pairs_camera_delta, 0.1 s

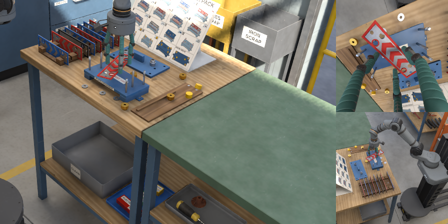R -181 -178 1742, -10 82 56, -93 -27 23, 78. Base. Camera 1812, 10 -82 -57

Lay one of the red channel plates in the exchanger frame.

position x=+1 y=-14 z=-4 rotation rx=+1.9 ry=-16.0 rz=-11.0 grip=-8
